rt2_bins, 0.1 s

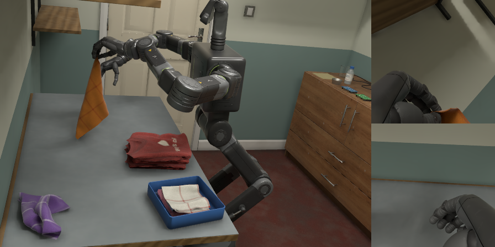R 466 -198 168, 10 57 -82, 98 -17 0, 60, tips 15 9 125, 21 84 126, 4 85 125, -12 85 122, -28 87 109. L 516 47 356, 57 -37 -74, -62 40 -68, 0, tips 14 -48 124, 20 -58 124, 4 -57 126, -13 -52 122, -28 -54 109. Base. Camera 586 1617 784, -26 -88 -40, -96 23 13

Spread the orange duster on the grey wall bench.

0 128 128 128 128 128 128 96 128 128 128 128 128 128 128 128 128 128 128 128 128 128 128 126 123 130 127 125 126 255 128 128 128 128 128 128 128 128 128 128 128 128 128 128 128 128 128 128
